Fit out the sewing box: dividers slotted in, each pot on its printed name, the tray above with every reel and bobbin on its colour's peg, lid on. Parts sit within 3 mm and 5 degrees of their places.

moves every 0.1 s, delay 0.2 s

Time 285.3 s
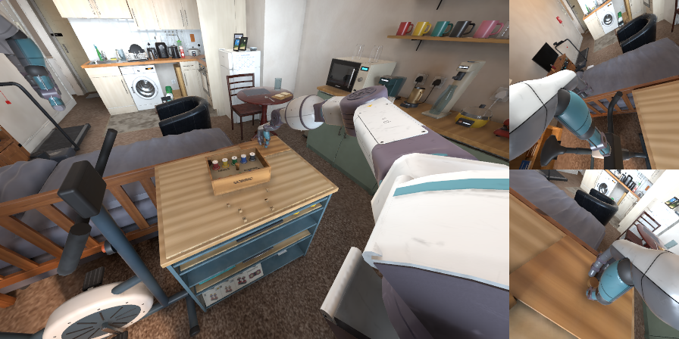C540 R512648485500600500448500585024t521535653i534580654m509580654e578551371 L375534356499600500573501432119t522514652i530370654m506370654e375551249

Ri500501500m500496500
Ri500501500m500495500
Rt501506499i499496499m500498499
Rt501511498i499493499m500496498
Rt501514497i499492498m500495497
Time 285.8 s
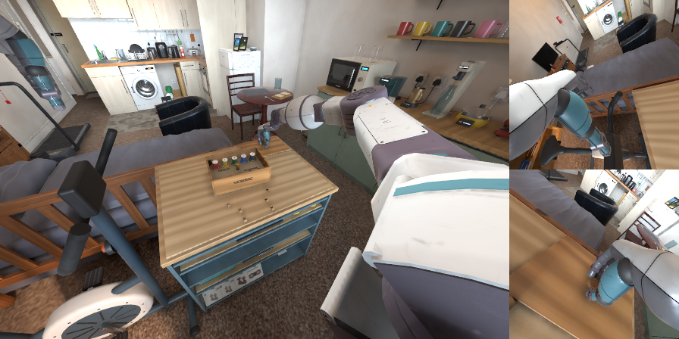C540 R512648485500600500448500585022t521534653i534578655m509575655e578551371 L375535356499600500573501432119t522514652i530370654m506370654e375551249

Rt501515496i499492497m500493497
hold
Rt501515496i499491497m499492497
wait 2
R500492504e498497501
R500482508e496493502
R499466507t502517496i498491498e502487500
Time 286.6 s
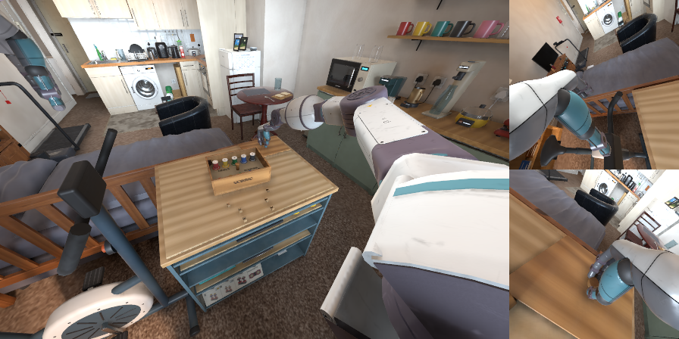C540 R512648485500600500448500585018t521537653i534575654m509575654e578551371 L375535356499600500573501432119t522514652i530370654m506370654e375551249

R499453502t502519494i498490497m500492496e510480497
R500447498t502521494i498489497m500490496e513479497
R498449494t502522493i498488496m500490495e514481496
R490457484e518482493
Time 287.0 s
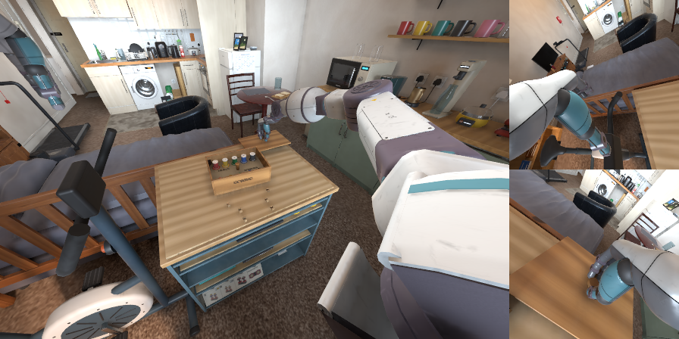C540 R512635487500600500448500585017t521537653i534575655m508575654e580545370 L375534356499600500573501432119t522514652i530370654m506370654e375550248

R484468473499501500500
R478481464499502500500
R476494458
R474499456500501500500
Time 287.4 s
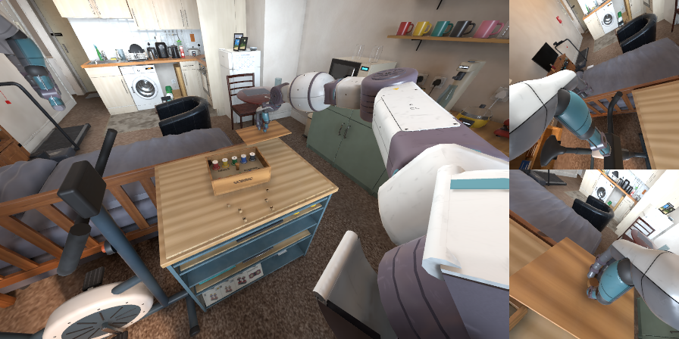C540 R509617481500600500449500586017t521538653i535575655m509575654e587538367 L375535356499600500573501432119t522514652i530370654m506370654e375551248

R475500456499502500500e514497494
R475500455499502500500e510496495
R475501454e507499497
R474500453499501500500e506499497
